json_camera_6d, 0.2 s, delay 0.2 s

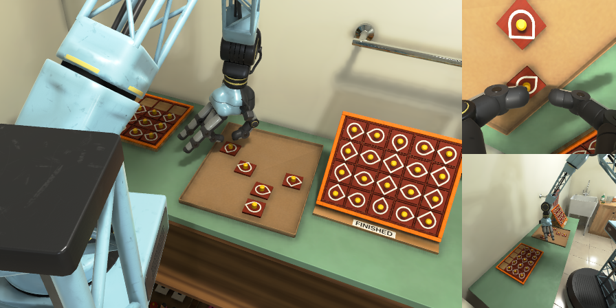R -9 -41 1159, -11 78 62, -92 15 -35, 22, tips 0 -24 158, 30 124 157, 0 22 160, -30 122 160. Camera 772, 4 -76 -64
{"arm": {"position": [-0.009, -0.041, 1.159], "rotation": [0.366, 0.613, -0.700, -0.924, 0.149, -0.352], "gripper": 0.022, "thumb": [0.000, -0.024, 0.158], "index": [0.030, 0.124, 0.157], "middle": [0.000, 0.022, 0.160], "ring": [-0.030, 0.122, 0.160]}}

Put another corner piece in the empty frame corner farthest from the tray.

{"arm": {"position": [0.097, 0.004, 1.111], "rotation": [0.358, 0.615, -0.702, -0.927, 0.144, -0.346], "gripper": 0.022, "thumb": [0.000, -0.024, 0.158], "index": [0.030, 0.124, 0.157], "middle": [0.000, 0.022, 0.160], "ring": [-0.030, 0.125, 0.156]}}
